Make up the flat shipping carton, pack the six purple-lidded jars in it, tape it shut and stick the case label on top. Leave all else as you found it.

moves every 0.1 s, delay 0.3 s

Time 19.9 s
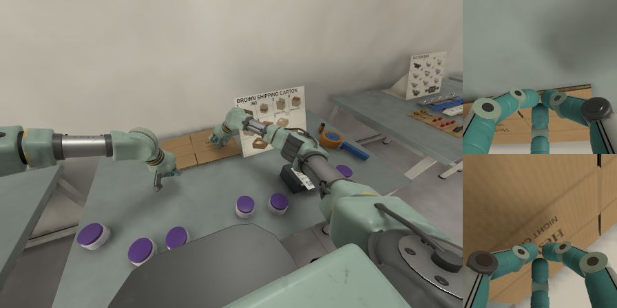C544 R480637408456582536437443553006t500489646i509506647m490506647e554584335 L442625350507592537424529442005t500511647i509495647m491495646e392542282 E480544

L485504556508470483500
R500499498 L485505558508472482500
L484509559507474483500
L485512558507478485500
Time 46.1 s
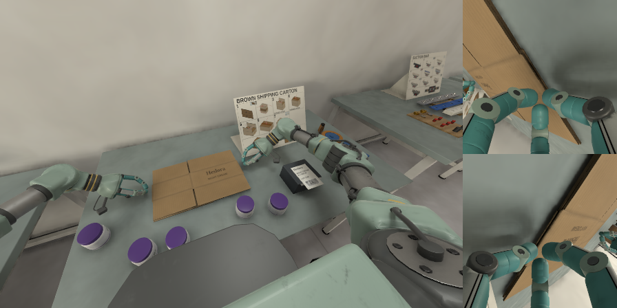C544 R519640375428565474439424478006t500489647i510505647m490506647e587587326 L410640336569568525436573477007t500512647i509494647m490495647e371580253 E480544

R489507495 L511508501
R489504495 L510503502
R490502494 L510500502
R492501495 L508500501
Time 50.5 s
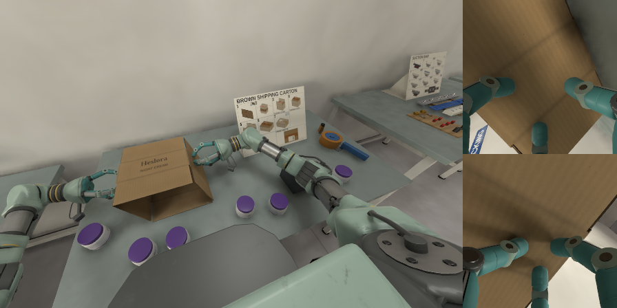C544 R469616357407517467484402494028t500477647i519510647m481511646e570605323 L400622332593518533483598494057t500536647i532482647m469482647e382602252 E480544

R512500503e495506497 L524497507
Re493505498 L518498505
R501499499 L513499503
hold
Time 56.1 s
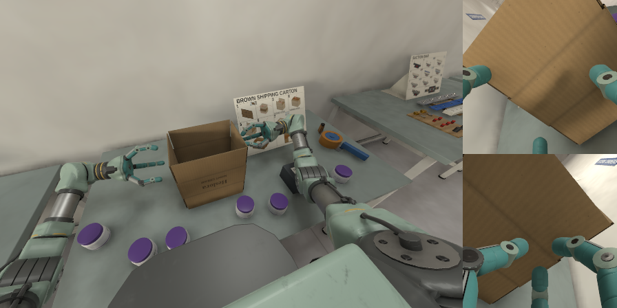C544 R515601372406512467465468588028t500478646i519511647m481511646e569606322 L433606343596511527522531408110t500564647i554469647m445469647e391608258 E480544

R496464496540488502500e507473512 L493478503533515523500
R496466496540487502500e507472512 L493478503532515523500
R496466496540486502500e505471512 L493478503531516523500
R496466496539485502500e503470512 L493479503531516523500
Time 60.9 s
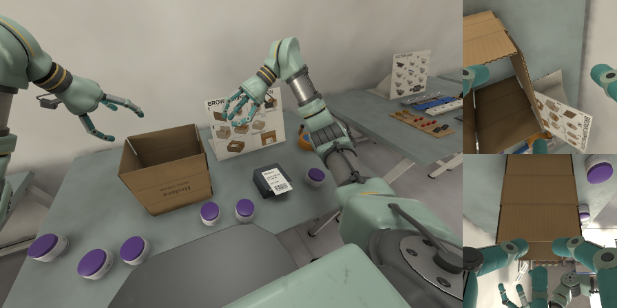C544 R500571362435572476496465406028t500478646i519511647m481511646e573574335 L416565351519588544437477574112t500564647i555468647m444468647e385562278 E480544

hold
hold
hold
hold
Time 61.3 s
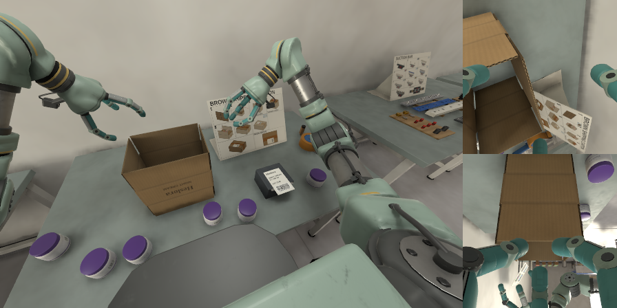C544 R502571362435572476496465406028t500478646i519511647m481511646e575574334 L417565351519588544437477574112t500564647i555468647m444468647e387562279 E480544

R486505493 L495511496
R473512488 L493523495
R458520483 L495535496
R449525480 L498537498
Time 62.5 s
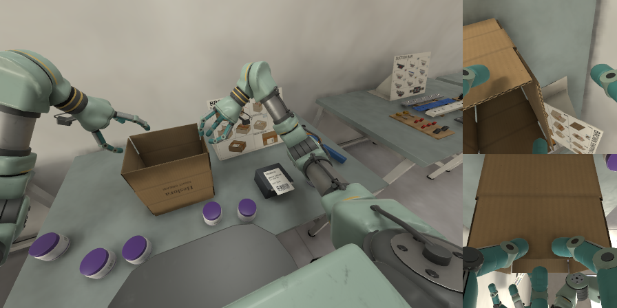C544 R481583354435572476496465406028t500478646i519511647m481511646e561586334 L416578351519588544437477574112t500564647i555468647m444468647e387573276 E480544

hold
hold
hold
R501499499 L502498499
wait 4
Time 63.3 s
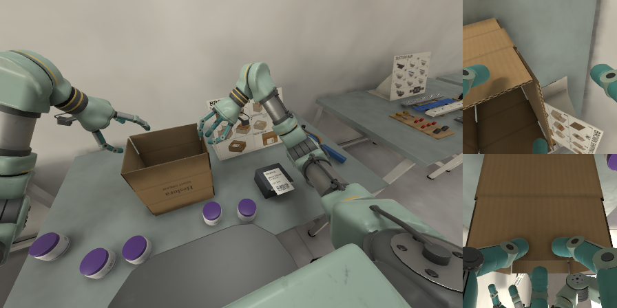C544 R480584354435572476496465406028t500478646i519511647m481511646e560587334 L417578351519588544437477574112t500564647i555468647m444468647e387573276 E480544

R497498497 L507498501
R492498496501500500500 L513498503501501499500e512504510
R486499493 L519499506
R481500492 L521500507
R476504490 L524503508500500500500
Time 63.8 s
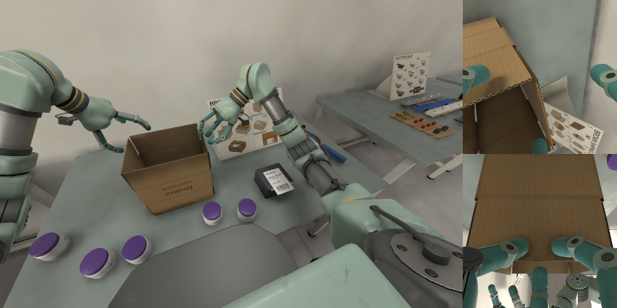C544 R480584354435572476496465406028t500478646i519511647m481511646e560587334 L417577351519588544437477574112t500564647i555468647m444468647e387573277 E480544

R470508488 L528507509
R467515487 L531512509
R467521486t500500501e469522490 L533518510
R471527488 L530523509i495499500
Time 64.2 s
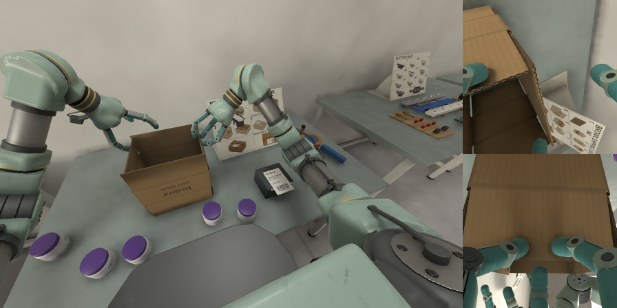C544 R475584352435572477496466406028t500478646i520511647m481511646e556587334 L424578354520587544437477574113t500564647i557468647m444468647e391574280 E480544

R476530489 L526527508
R483530492 L519526506i494499501e521529504
R488528494 L514524504i493499501
R493523496 L510520502
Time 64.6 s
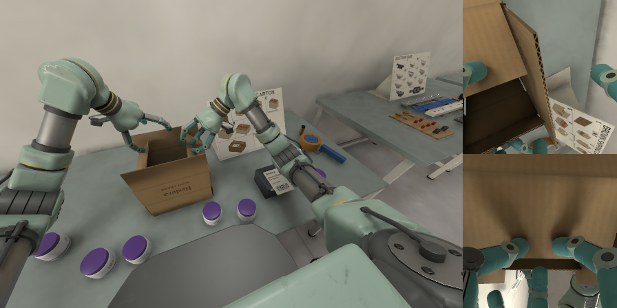C544 R465590349435572477496466406028t500478647i520511647m481511646e548592332 L432583357519588544437477574114t500564647i559468646m444468647e397576284 E480544

R496518497 L507517501500500500500i493499501
R498513497 L508516502496500506500
Rt500498501i500499500 L509517503491500514500
L510519505487500521500
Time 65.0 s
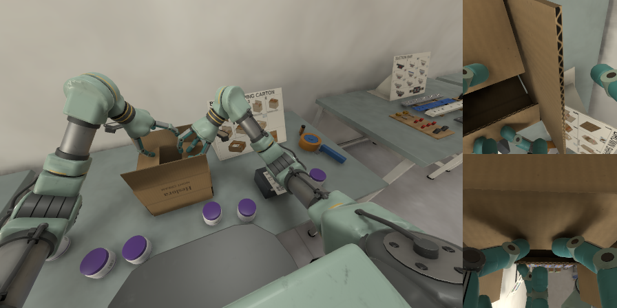C544 R462598348435572477496466406027t500479646i519512647m481511646e544599328 L437591359519588544437477575111t500564647i554468646m444468647e402584285 E480544

R500502499t500497501 L510520505484500524500i499498501
L508518504485500523500e522467521
L506516503487499520500i501498500e520469518
L503510501492499514500e513478511
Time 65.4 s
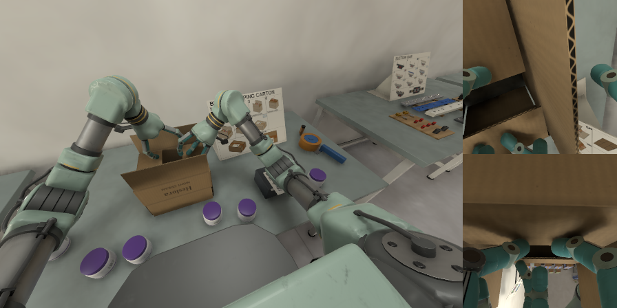C544 R461600347435572477496466406027t500479646i519511647m481511646e544601328 L439596360507593535441476577110t500564647i552468647m444468647e405581287 E480544

Rt500496501 Li502498500
Rt500497501 Li503498500
Rt500499500
Li504499500
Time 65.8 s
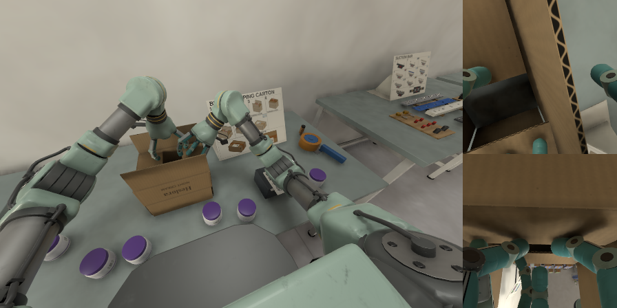C544 R461601347435572477496466406028t500477647i519511647m481511646e544601327 L440600361487597522446474580110t500564647i552468647m444468647e411569294 E480544

Li504499499
R501495498501500500500 Li505499499
R504479495505498497500t500501500
R507459490512495493500e503462520
R506447483520492488500e500443527
R502445478527490483500e493431528 Li503499500
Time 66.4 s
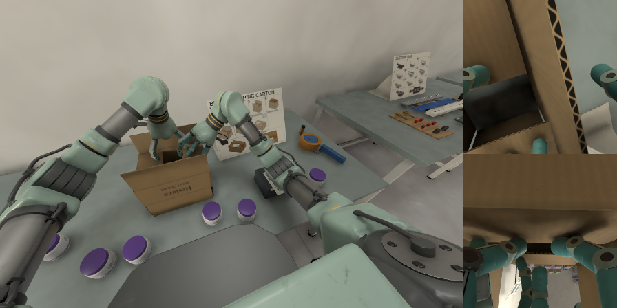C544 R461601347435572477496466406029t500477647i519511647m481511646e544601327 L440601361486597521446474580112t500564647i554468647m444468647e411569294 E480544

R498450475533491481500
R495455473536492481500
R494461472538493483500 Lm500500499
R493466470538494484500
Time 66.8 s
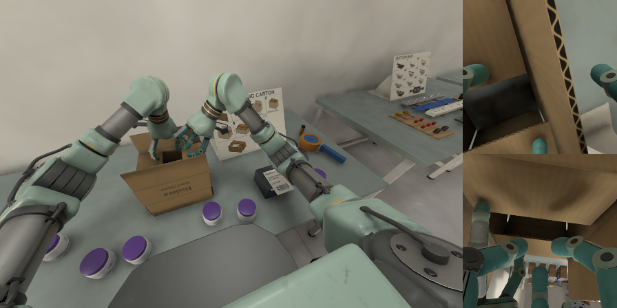C544 R463589344443581485499482402028t500478647i519511647m481511646e545588334 L440601360486597521446474580112t500564647i556468646m445468647e411569294 E480544

R492472466539495486500
R491479462540497487500
R490493458541497488500e464424489
R490508456540498490500e454430481 Lm500499501
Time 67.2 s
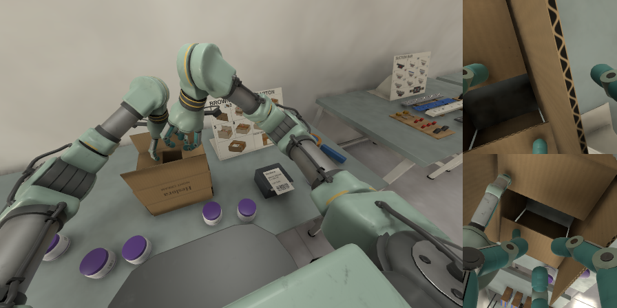C544 R462576337460591515507520402028t500478647i519511647m481511646e540564339 L440600360486597521446475580112t500564647i556468647m444468646e411569294 E480544

R489526458537498491500e444441474
R489538464532498493500e439457470 Lm501499501
R490533481522498495500e455479478 Li501499500
R493520498e479498491
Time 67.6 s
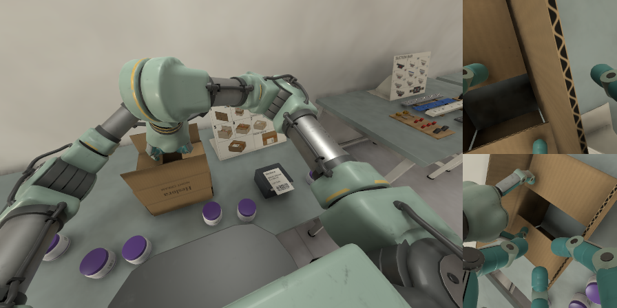C544 R459572326471581552515557419028t500478647i519511647m481511646e530540337 L440601361486597521446474580113t500564647i556468647m444468646e411569294 E480544

R495508511e499514503
R496503518501500500500e509523510
R495503522e513524512 Lm502500501
R493505524e513524511 Lm502500501
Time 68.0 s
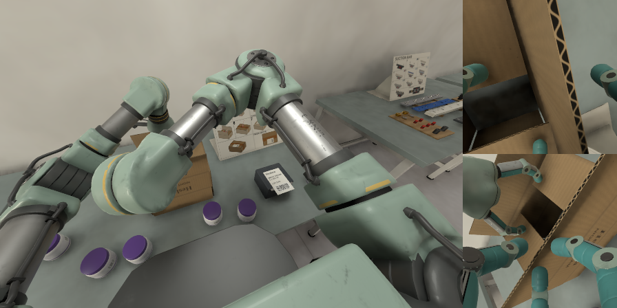C544 R456582319475564572521576439028t500478647i519511647m481511646e515529329 L440601361486597522446474580113t500564647i556468647m443468646e412569294 E480544

R492509526i501500500
R492513527 Li500499499m502498500
R493519526i502501501
R493523525m500500501 L500500499i498500500m502499500
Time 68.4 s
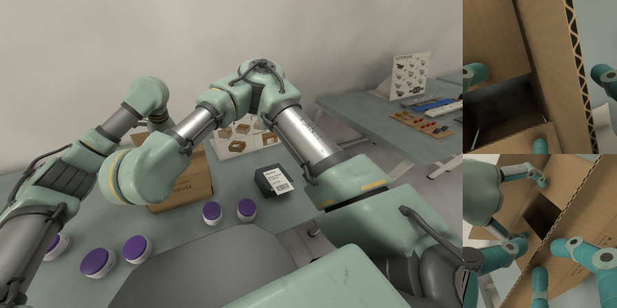C544 R454583325475564573521577440028t500478647i518511646m481511646e517534332 L440601361486597522446474580112t500564647i556468647m445469647e412569294 E480544

R494527521 L500494499t500494500i492503501m506503500
R496531517t500503499 L500487499t500493500i491504501m507503500
R498532512t500506498i503503502m499503502e505543503 L500478500t500493500i491504501m507504500
R499531506t500508497m498504502e503540501 L499472501t500494500i492504500m507504500
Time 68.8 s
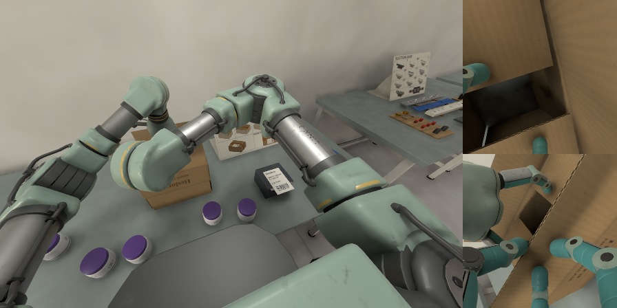C544 R452587333474564573521577440028t500476648i518510646m482510646e520543335 L440600361486597522446474580111t500565647i556469646m446469647e412569294 E480544

R500527503t500504499i503505503 L499472501t500494500i494503500m506503500
R501525500t500501500m496507503 L501475500t500491499i493503499m507504499
R502521499t500499501i505508504m495508504 L501483499t500498500i505497500m496497500
Rt500498500i506510504m494510504 Lt500498500
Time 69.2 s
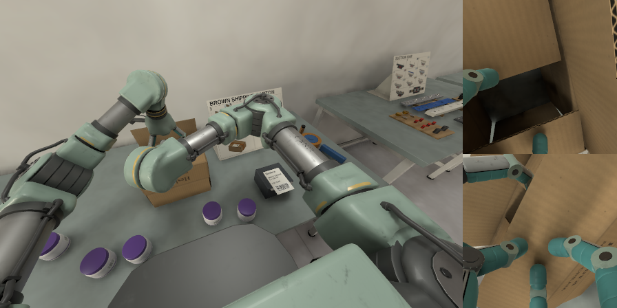C544 R450595337474563573521577440023t500479646i518507645m484506645e521554336 L440596361486597521446474580094t500558647i546474647m453473647e411565295 E480544

R501512501t500499500i507511504m493510504 Lt500497500
Ri507512504m492510504 Li505495500
Rt500503500m492510505 L501498499t500495500i506495499
Ri507511504 Lt500494500i506494499
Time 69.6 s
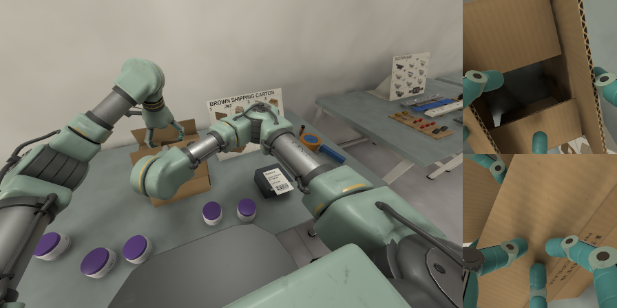C544 R450599337474563573521578441023t500477647i517506645m484507645e521559336 L439591362486597521446474580093t500559647i545476647m454473647e411561296 E480544

Rt500504499m492508503 Lt500493500i506493499
Rt500505499 Lt500492500i507493499
R500499499500500500500t500505499i505504502m493506502 L500499499500500500500i507492499
Rt500504499i505503501m493505502 Lt500491500
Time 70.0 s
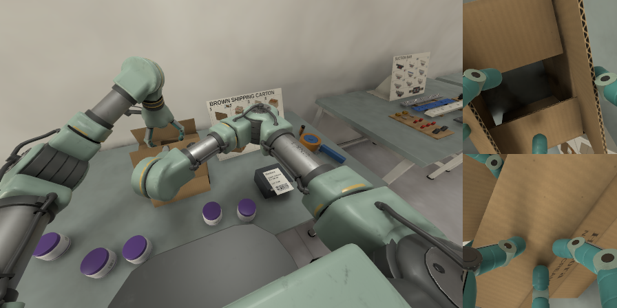C544 R450600337474563573521578441031t500475647i519514647m482512647e521559336 L439590362486597521446474580096t500560647i546476647m451472647e412560295 E480544

Rt500504499i504502501m494503502 Lt500490500i505493499
Ri503500501m496501502 L501499498i503496499
Rt500501500i502498500m497499501 Li501498499
Ri501497500m497498501 Lt500492499
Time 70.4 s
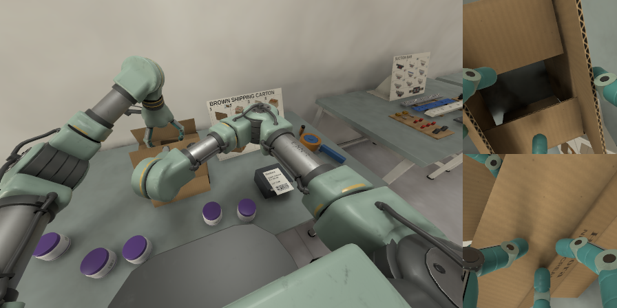C544 R450600336473562574521578441033t500479646i521516648m479516648e521559336 L439590362485597521446475580099t500558647i550471647m451472647e412560296 E480544

Rt500499501i500496500m497497501 Li499501500
R499499502i499496499m498496500 L500499498500501499500t500491500i498501500
R498494505t500498501i498496499m498495500 L498497498499506497500i498502500e496500498
R497487510499500499500i497498499m499495500 L495495499498510495500i498502500
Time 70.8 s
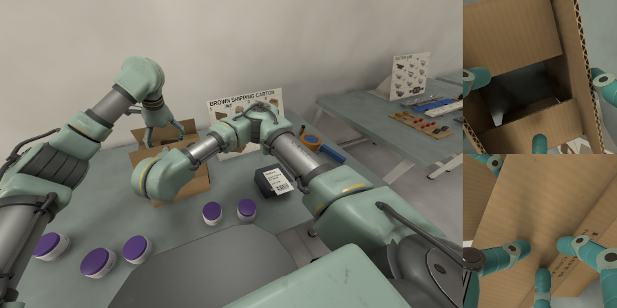C544 R450599336473562574521578441033t500481646i523515648m479516648e521558335 L439590362485597521446474580100t500557646i552468646m451472647e412560295 E480544

R496479515498500499500i497499499 L493494499497514493500i498502501
R494472519498500499500t500496502m501496499 L492493499496516493500i498502501
R494469521498500499500t500495502 L492494499496515493500
R494472520t500494502m502498499 L494494499497513495500
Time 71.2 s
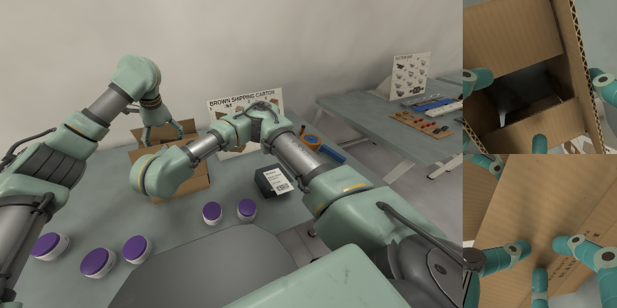C544 R450598337473563573521578441029t500482645i521511647m478512648e521558335 L438590362489597520450477584098t500556647i550470646m451472647e411560295 E480544

R494484519t500493503m502501500 L496496499499509496500
R495499517t500493503m502501500e504518501 L499496498500505498500t500494500
R495511515t500495502m501501500e505528501
R497519514500500500500t500501499 Lt500495500
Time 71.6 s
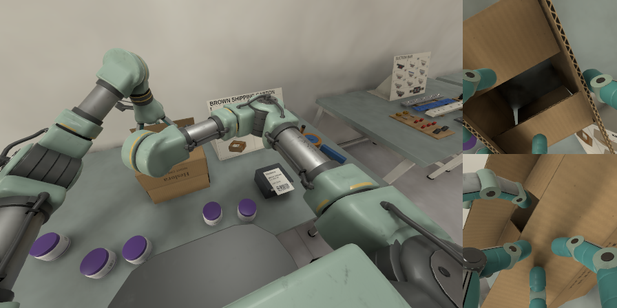C544 R448589343474564572522576439027t500481646i519511647m479509647e523554336 L436588362498599517462483591095t500554647i548472647m451472647e410560294 E480544

R498522512 Lt500495499
R499525509t500502499
R500525505
R501523502i500503501m500503501
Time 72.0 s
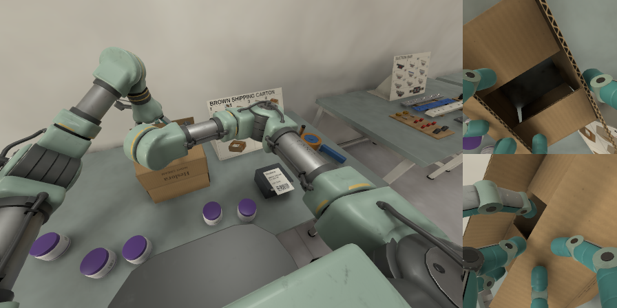C544 R446592347473565571522576439029t500476647i519510646m481510646e524558336 L435588362499599517465484592095t500555647i548472647m451472647e410560294 E480544

R501520500
R502518499t500501500m501504501 Lt500496500
Ri501504502m501505501
Ri502505502
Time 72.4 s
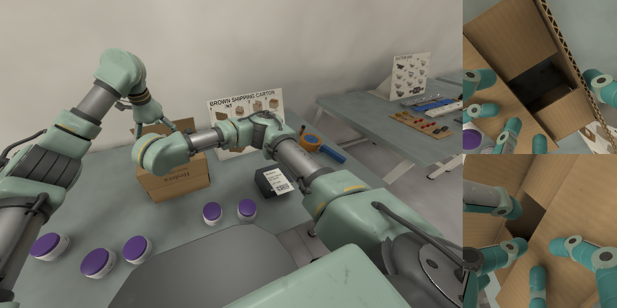C544 R446599349473564572522576440027t500477647i518509646m480508646e525565336 L435589362499599517465484592095t500555646i548472647m451472647e410560294 E480544

Ri502507502m501507501 Lt500496500
Ri502509502 L501499499t500496500
Rm500509502
Ri503510503m500510502 Lt500497500
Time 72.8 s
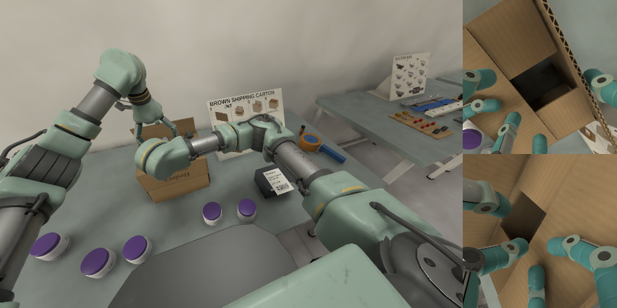C544 R446601349473564572522577440025t500478647i518506645m481506646e525567336 L435589362499599517465484592096t500555646i548472647m451472647e410560294 E480544

R501507499i503511503
Ri503512503m500511502
Ri503513503m500512502
Ri503514503m500513502
Rm500513502
Ri503515503m501514502
Ri504515503
Rm500514502
Ri504515503m500515502
R502509499i504515503
Ri504516504m500515502
hold
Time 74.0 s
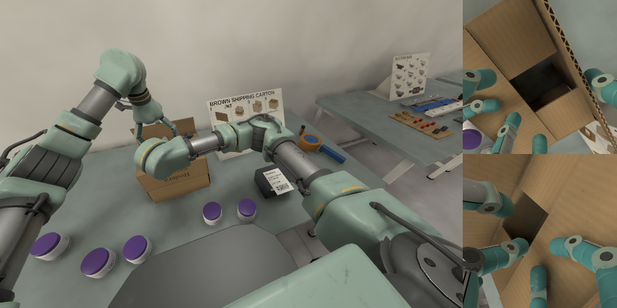C544 R445600349473563573522577440026t500478647i519509646m481509646e524567336 L435589363499599517465484592096t500556646i548472647m451472647e410560294 E480544

Rm500515502 Lt500497501
Ri504516503
R502507499
R502503499i505516503
R502501497 L502499497
R503501494m500514501 L503499495t500497500
R505503489 L504499490t500497499
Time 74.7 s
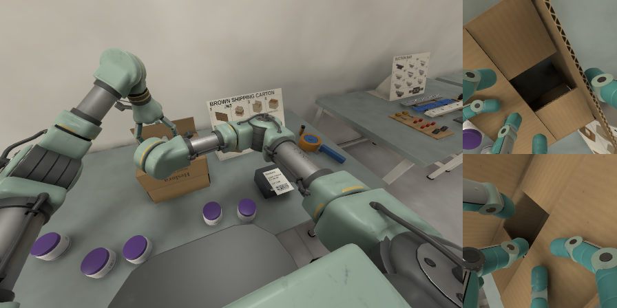C544 R445600350473563573522577441027t500478647i518510647m481510647e524567336 L435588363499598517465484592096t500556647i548472647m451472647e410560295 E480544

R507504484i505511502m500510501 L506499485
R509505479 L508498479
R510505476i505509502m500508501 L509498476
R511504474 L510498475
